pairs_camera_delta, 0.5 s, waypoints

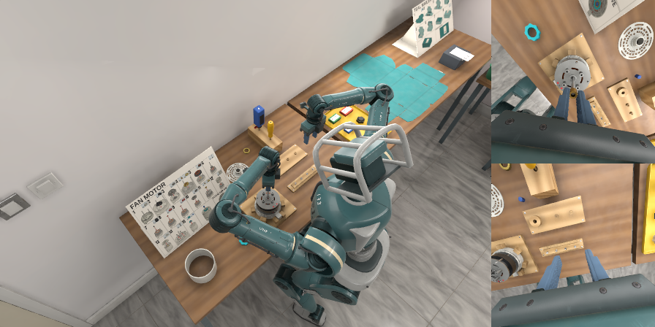R 290 -114 1476, 4 58 81, 76 -55 36, 45. L 93 93 1359, 4 57 82, 6 -82 57, 14. Base. Camera 2147, -4 -57 -82

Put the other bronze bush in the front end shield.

L: position x=+2 y=+27 z=+36 grip=-14 | base forward=+0 left=+0 turn_left=+0.0
